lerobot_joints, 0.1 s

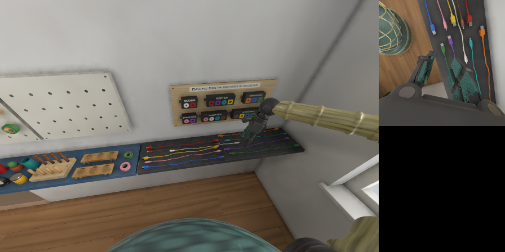R joints 128 76 46 118 -79 -70 -22, 613 -412 887, 7 20 -98, 86 -52 -5, 40. Torso joints 575. Base. Camera 135 -12 1433, 75 -10 -65, -13 -99 0
{"j1.pos": 127.8, "j2.pos": 76.3, "j3.pos": 46.1, "j4.pos": 118.2, "j5.pos": -78.9, "j6.pos": -70.2, "j7.pos": -22.2, "grip.pos": 35, "t1.pos": 575.5, "forward.pos": 0.0, "left.pos": 0.0, "turn_left.pos": 0.0}

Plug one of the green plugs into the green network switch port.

{"j1.pos": 124.5, "j2.pos": 74.4, "j3.pos": 45.6, "j4.pos": 116.9, "j5.pos": -79.9, "j6.pos": -67.6, "j7.pos": -31.3, "grip.pos": 35, "t1.pos": 575.9, "forward.pos": 0.0, "left.pos": 0.0, "turn_left.pos": 0.0}
